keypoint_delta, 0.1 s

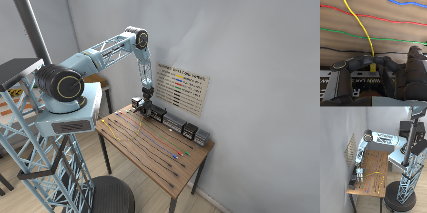R -115 851 1116, -14 99 -4, -79 -9 61, 0, tips 0 -13 158, 30 105 172, 0 8 161, -30 101 174. Base. Camera 881, 3 55 83, 100 -5 0

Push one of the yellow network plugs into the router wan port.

R500498499500501501500501501t500504497i500503498m500492496r500506495 B500500500
